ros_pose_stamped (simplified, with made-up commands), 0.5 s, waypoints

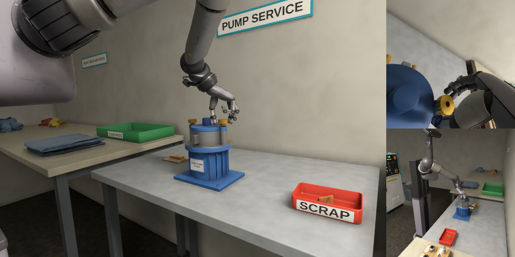R 489 -205 202, -1 1 -100, 83 -56 -1, 36, tips 12 15 104, 20 64 105, 5 64 105, -8 34 56. Base. Camera -114 -596 292, 75 64 -15, 64 -76 -5
pose: {position: {x: 0.4887, y: -0.2054, z: 0.2017}, orientation: {x: -0.883, y: -0.470, z: 0.003, w: 0.005}}
gripper: {position: 0.0365}
thumb: {thumb_x: 0.0124, thumb_y: 0.0147, thumb_z: 0.1043}
index: {index_x: 0.0200, index_y: 0.0639, index_z: 0.1054}
middle: {middle_x: 0.0052, middle_y: 0.0636, middle_z: 0.1052}
ring: {ring_x: -0.0082, ring_y: 0.0336, ring_z: 0.0556}
base: {forward: 0.0000, left: 0.0000, turn_left: 0.000}

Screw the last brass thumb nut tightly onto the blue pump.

pose: {position: {x: 0.4876, y: -0.2047, z: 0.2018}, orientation: {x: -0.674, y: -0.739, z: 0.002, w: -0.001}}
gripper: {position: 0.0363}
thumb: {thumb_x: 0.0126, thumb_y: 0.0142, thumb_z: 0.1043}
index: {index_x: 0.0199, index_y: 0.0638, index_z: 0.1054}
middle: {middle_x: 0.0045, middle_y: 0.0638, middle_z: 0.1052}
ring: {ring_x: -0.0082, ring_y: 0.0337, ring_z: 0.0551}
base: {forward: -0.0002, left: -0.0001, turn_left: 0.000}
